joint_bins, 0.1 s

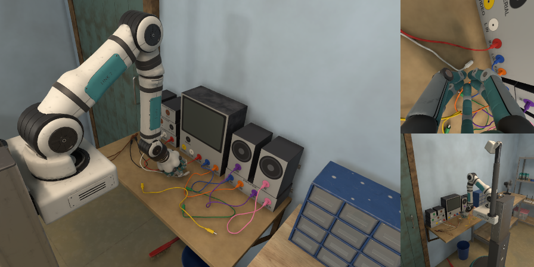R joints -3 50 134 2 -40 76, 519 19 72, 60 0 -80, 21 -97 15, 15, tips 0 -16 147, 15 -5 146, 9 12 146, -9 13 146, -14 -4 146. Torso joints 894. Base. Camera -96 -623 853, 63 55 -55, 69 -72 7

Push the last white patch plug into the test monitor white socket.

128 132 129 127 119 150 24 128 128 128 128 128 128 128 128 128 128 128 128 128 128 128 128 128 128 128
